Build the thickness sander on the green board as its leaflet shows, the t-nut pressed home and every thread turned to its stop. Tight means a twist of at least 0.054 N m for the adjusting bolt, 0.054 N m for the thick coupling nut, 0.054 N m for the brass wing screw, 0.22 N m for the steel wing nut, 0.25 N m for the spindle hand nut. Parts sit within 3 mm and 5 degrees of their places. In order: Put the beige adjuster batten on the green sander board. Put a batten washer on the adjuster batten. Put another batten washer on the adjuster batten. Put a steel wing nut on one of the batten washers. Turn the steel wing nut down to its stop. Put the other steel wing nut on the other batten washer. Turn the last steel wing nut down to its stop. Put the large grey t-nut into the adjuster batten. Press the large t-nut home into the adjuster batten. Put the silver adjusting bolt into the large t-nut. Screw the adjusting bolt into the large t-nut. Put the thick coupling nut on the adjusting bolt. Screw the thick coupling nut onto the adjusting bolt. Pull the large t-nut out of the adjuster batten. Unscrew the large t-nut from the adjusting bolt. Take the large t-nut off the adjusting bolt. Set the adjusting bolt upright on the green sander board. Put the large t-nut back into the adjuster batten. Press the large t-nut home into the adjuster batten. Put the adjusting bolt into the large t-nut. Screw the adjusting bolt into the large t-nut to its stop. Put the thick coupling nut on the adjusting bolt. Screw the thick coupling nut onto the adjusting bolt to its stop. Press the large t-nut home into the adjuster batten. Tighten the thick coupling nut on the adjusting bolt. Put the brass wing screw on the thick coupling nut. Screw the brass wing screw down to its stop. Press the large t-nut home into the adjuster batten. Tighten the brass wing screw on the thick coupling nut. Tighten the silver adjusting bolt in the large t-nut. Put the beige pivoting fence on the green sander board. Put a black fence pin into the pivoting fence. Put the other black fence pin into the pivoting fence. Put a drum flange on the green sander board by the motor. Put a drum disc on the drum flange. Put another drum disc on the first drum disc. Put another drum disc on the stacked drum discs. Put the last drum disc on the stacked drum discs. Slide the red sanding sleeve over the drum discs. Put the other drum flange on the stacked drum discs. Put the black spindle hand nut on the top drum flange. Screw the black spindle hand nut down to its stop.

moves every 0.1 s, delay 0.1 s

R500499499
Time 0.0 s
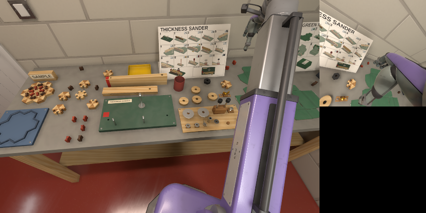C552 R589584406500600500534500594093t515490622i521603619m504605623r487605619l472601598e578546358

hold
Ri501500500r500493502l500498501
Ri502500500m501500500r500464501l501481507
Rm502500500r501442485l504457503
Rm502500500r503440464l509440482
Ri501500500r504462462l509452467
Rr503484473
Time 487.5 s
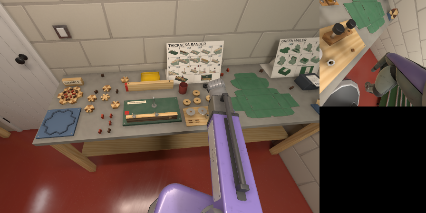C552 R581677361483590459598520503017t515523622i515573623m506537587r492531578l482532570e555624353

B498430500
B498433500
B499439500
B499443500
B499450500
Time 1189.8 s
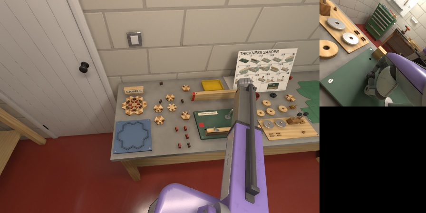C552 R628699380500600500527500404005t517529604i518562604m507536587r491531579l482532570e607645383

R500501499t500505498i501495498m500498496r500499496
Rm500498496r500499496l501499496
Rm500498496r500499496l501500496
R501501499m500499496r500499496l501500496
Rm500499496r500499496l501500496
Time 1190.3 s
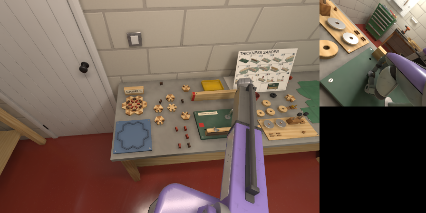C552 R628699380500600500527500404002t518531604i518563604m507533580r491530573l483531563e607645383

Rm500499496r500499496l501500496
R501501499500498500500m500499496r500499496
R501501499500486500500m500499496r500499496l500500497
R501501498500471500500t500504498m500500496r500500496
R500501498500457500500
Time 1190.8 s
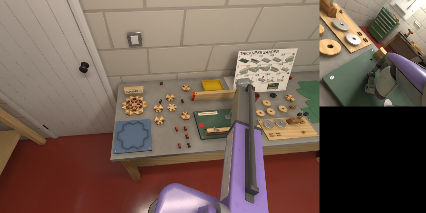C552 R629699380500600500538500408001t518531604i518563605m507532574r492528567l484531557e606645382

R501502498501449500500m500501498r500500497
R501502499501445500500
R501501499500445500500
R501501499500445500500
R501502499501445500500
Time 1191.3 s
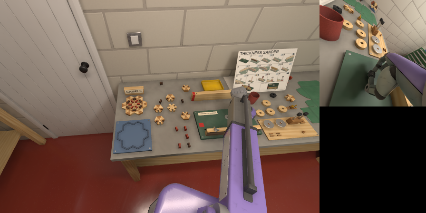C552 R629699380499600500596501470002t518531605i518563604m507533571r492528565l483531556e593644364

R501502499501445500500
R500502500501445499500
R500502500501445499500
R500502500501447500500
R501502500501449501500
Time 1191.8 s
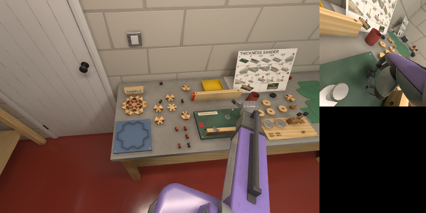C552 R630699380500600499580501560002t518531605i518563604m507533571r492528565l483531556e597643341

R501502500501450501500
R501502500501448500500
R501502500501447500500
R500502501501445501500
R500502501501444501500
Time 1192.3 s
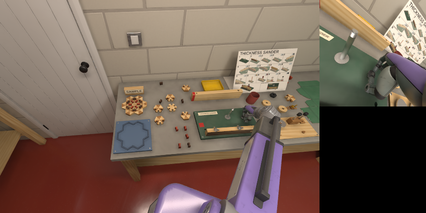C552 R630699380501600499504501600002t519531605i518563604m507533571r492528565l483531556e615643333

R499502500501444501500
R499502500500445501500
R499502500499445501500
R499502500499445501500
R499502500499445501500
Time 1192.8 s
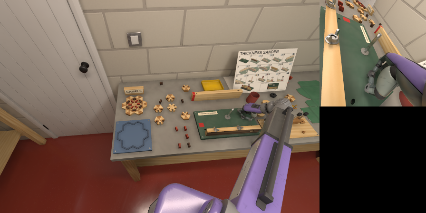C552 R629699381501600501421500561002t519531605i518563604m507533571r492528565l483531556e636644346

R499501499499445501500
R499501499499449501500
R499501499500455501500
R500501499499470500500
R500501499499486500500
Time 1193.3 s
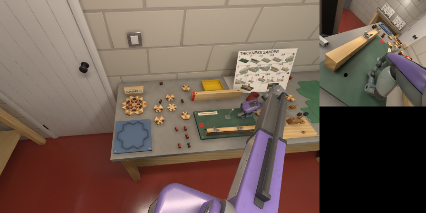C552 R629699381499600501402500481002t519531605i518563604m507533571r492528565l483531556e641644368

hold
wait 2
Rt500502498i501496498m500500499
R500500499t500501500i500499500m500500499r500500499
Rt500499500i500501500m500500501r500500499
Rm500500501r499500500
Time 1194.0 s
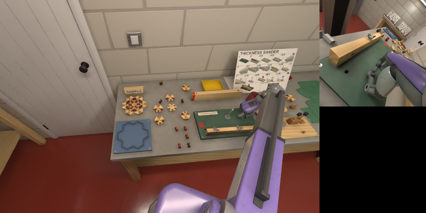C552 R629699381500600500403500475002t519531605i518563604m507533570r492528565l483531556e640645371

Rt500498500i500502500r499500500
R500499499t500498500r500500499
Rt500496500i499505501r501500500
Rt499494500i498509501m500501506r500500503l500499504
Ri499507501m500502509r500501506l499500509
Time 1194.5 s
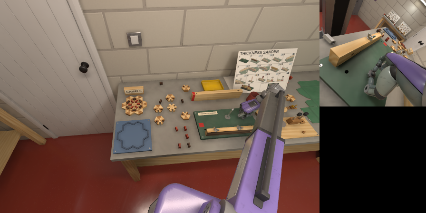C552 R629699381500600500403500475006t519528605i518566604m507533571r492528565l483531556e640645371

Rm500502509r500501506l499500506
Rm499502508l499501508
R500499499500510500500m499502507r500502505
R501499498500527500500r499502505l500501506
R501499497500543500500r500501503
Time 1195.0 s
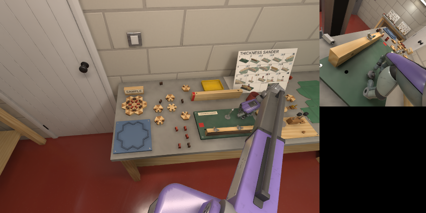C552 R629699381500600500402500479016t518523605i517573605m506535584r492529574l482531566e640645370

R501499497501553500500r500501502
R501499498501559500500l500501502
R501499498501560500500
R501499498501559500500
R500499498501559499500
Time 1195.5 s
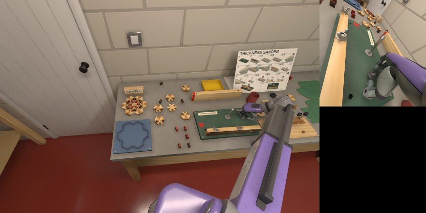C552 R629699380499600499422500563016t518523605i517573605m506536586r492531578l482532570e637644347

R500499498501560499500m500500501
R500499497501560499500
R500499497501558499500
R499498498501555499500
R499498499500552498500
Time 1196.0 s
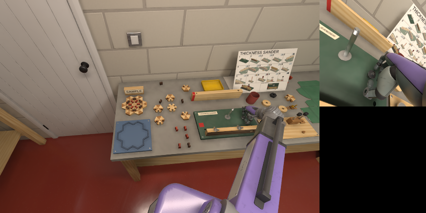C552 R630699379498600499513501599016t518523605i517573605m506536587r492531578l482532571e616643332

R498499499500551499500
R498499499500550498500
R499499499500553498500
R499498500499557498500
R500498500499559499500
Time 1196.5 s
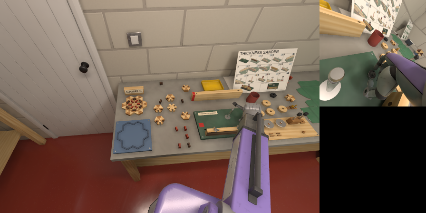C552 R629699379498600500586501552016t518523605i517573605m506536587r492531578l482532571e597643339

R499499500499560499500
R499499500499559499500
R499499500498559499500
R499499501498560500500
R499499501498560500500
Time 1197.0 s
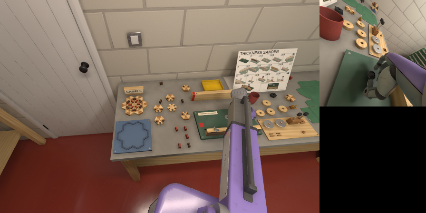C552 R629699379499600502589501454016t518523605i517573605m506536587r492531578l482532571e593644364

R499499501499552500500
R500499500499542501500
R500498499499526501500
hold
hold
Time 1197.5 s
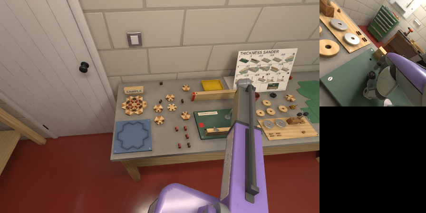C552 R628699379500600501529501404016t518523605i517573605m506536587r492531578l482532571e606644381

hold
hold
Rt500503499i500497500
Rt500505499i500495500
R499499500500501500500
Rt500503500i501495500
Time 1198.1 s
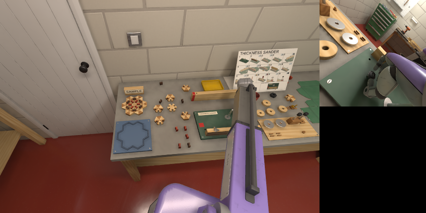C552 R628699379500600500527500404011t518526604i517569605m506536587r492531578l482532571e607644382

Rt500502500i501495499
Rt500502500i501495499
Rt500502500i500495499
Rt500503500i500495499
Rt500503500i501495499
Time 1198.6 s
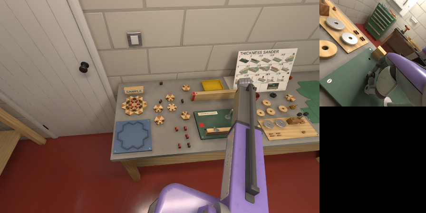C552 R628699379500600500526500404004t518530604i518563604m506536587r492531578l482532571e607644382

Rt500499500i500499500
Rt500501499i500497499m500500499r500499499l501500499
Rt500503498i500496498m501498496r500499496l502499496
R500500499t501505498i501495497
Rt501505499m500498496r500499496l502499496
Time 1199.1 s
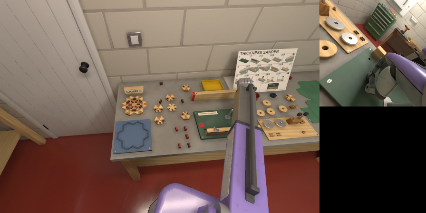C552 R628699379500600500526500404000t517532603i519559604m507535584r492531576l482531568e607644382

Rt500504499i501495497m500498496r500499496l502499496
Ri501494497m500498496r500499496l501499496
Rm500499496r500499496l501499496
Rt500502499m500499496r500499496l501500497
Rm500499496r500499496l501500497
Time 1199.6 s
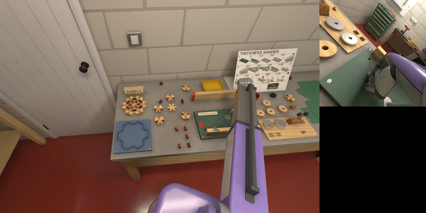C552 R628699379500600500526500404000t518535603i518561605m507532578r492529571l484530562e607644382

Rm500499496r500499496
Rm500500496r500499496l500500498
hold
hold
Rt500501499i501496498m500500499
Rt500501500i500499500m500500501r500500501
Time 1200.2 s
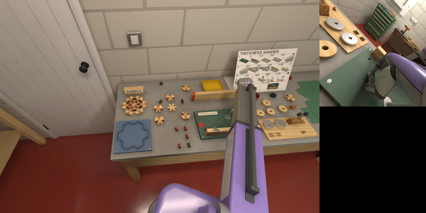C552 R628699379500600500526500404000t518535603i518561605m507532573r492528566l483530558e607644382

Rt500499500i500501500
hold
Rt500498500i500501500
Rt500498500i500502500
Rt500495502i499505501
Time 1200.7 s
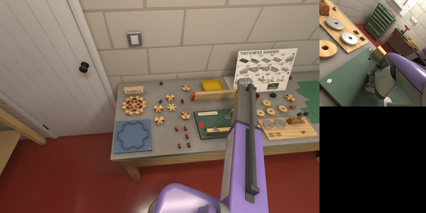C552 R628699379500600500526500404000t518533603i519561604m507532574r492528567l484530558e607644382

Rt498491501i498510501m500500504r500500503l500500505
Rt498488501i499510500m500503509l499500505
Rt498488501i499506500m500503509r499502507l499502509
Rt500497500m499503508
Rt501501500m499502505r499502505l500501504
